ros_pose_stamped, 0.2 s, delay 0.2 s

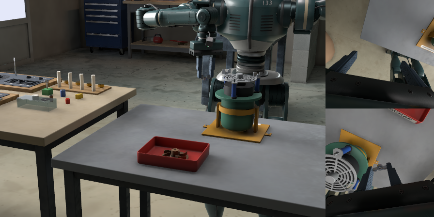R 461 -132 231, 0 -1 -100, 48 -87 0, 35. L 299 373 310, 0 0 -100, 0 -100 0, 110. Base. Camera 2080 113 599, -93 -23 -29, -24 97 0
right_pose: {position: {x: 0.4611, y: -0.1317, z: 0.2314}, orientation: {x: 0.968, y: 0.250, z: -0.002, w: 0.003}}
right_gripper: {position: 0.0347}
left_pose: {position: {x: 0.2986, y: 0.3728, z: 0.3098}, orientation: {x: -1.000, y: -0.001, z: -0.001, w: 0.001}}
left_gripper: {position: 0.1100}
base: {forward: 0.0000, left: 0.0000, turn_left: 0.000}

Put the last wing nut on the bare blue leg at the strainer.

right_pose: {position: {x: 0.4686, y: -0.0443, z: 0.2566}, orientation: {x: 0.947, y: 0.321, z: 0.001, w: 0.005}}
right_gripper: {position: 0.0002}
left_pose: {position: {x: 0.2987, y: 0.3730, z: 0.3098}, orientation: {x: -1.000, y: -0.001, z: -0.001, w: 0.000}}
base: {forward: 0.0001, left: 0.0000, turn_left: 0.000}
